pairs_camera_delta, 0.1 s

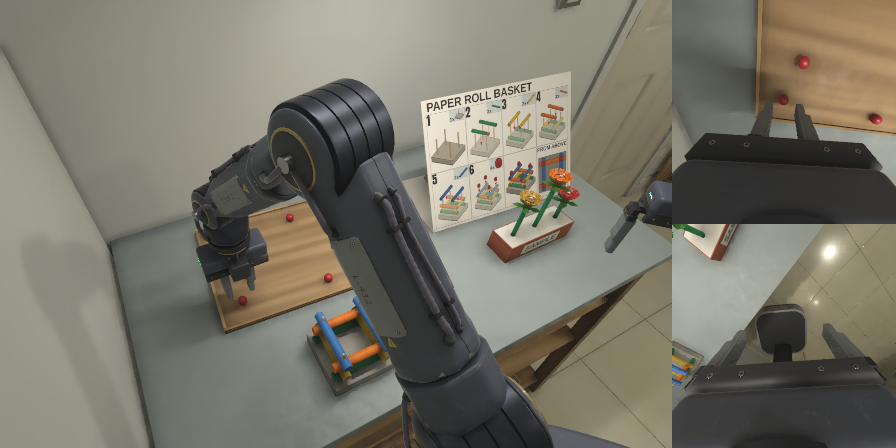R 505 46 684, -4 69 72, 96 23 -17, 110. L -182 119 811, -4 69 72, 89 -31 34, 31. Base. Camera 1557, 4 -69 -72

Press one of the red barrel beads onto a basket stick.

R: position x=+0 y=+0 z=+0 rotation rx=+0.0 ry=+0.0 rz=+0.0 | L: position x=+0 y=+2 z=+3 rotation rx=+0.2 ry=-0.1 rz=+0.1 | base forward=+0 left=+0 turn_left=+0.0
